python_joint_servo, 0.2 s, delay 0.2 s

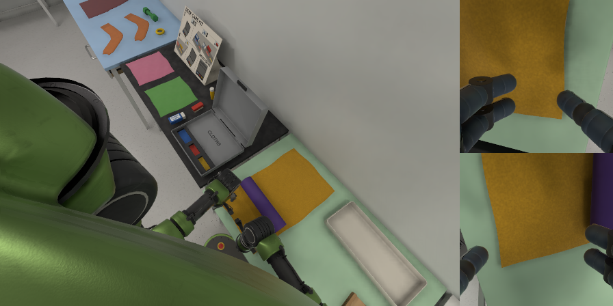R joints -59 -18 101 21 -85 85, 217 -9 79, 29 -16 -94, 83 -45 33, 83, tips 0 -51 145, 12 49 147, -12 49 147. L joints -14 -19 97 -6 -104 -14, 300 168 54, 21 -12 -97, -85 46 -24, 35, tips 0 27 146, 12 -25 147, -12 -25 147. Torso joints 818. Base. Camera 87 31 1005, 41 22 -88, 48 -88 0
right.servo_j([-1.026, -0.322, 1.770, 0.361, -1.478, 1.482])
right.gripper.move(0.083)
right.move_thumb(0.000, -0.051, 0.145)
right.move_index(0.012, 0.049, 0.147)
right.move_middle(-0.012, 0.049, 0.147)
left.servo_j([-0.250, -0.332, 1.701, -0.109, -1.812, -0.249])
left.gripper.move(0.035)
left.move_thumb(0.000, 0.027, 0.146)
left.move_index(0.012, -0.025, 0.147)
left.move_middle(-0.012, -0.025, 0.147)
torso.move(0.818)
base.move(0.000, 0.000, 0.000)

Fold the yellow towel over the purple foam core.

right.servo_j([-1.031, -0.330, 1.765, 0.383, -1.465, 1.477])
right.move_middle(-0.012, 0.050, 0.147)
left.move_index(0.012, -0.026, 0.147)
left.move_middle(-0.012, -0.026, 0.147)
